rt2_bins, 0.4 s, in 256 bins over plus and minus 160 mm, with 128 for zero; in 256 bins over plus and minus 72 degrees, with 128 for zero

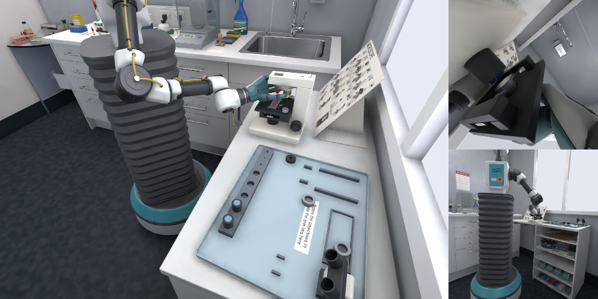R 433 -480 997, 65 -72 22, 74 67 -1, 61, tips 17 9 125, 22 86 125, 5 85 125, -12 95 122, -28 104 103. Base. Camera -76 -1100 1382, 30 70 -65, 91 -41 -3

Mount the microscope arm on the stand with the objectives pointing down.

0 127 128 129 129 127 128 22 127 117 128 127 137 128 127 136 128 128 132 128 128 128 128 128 128 128
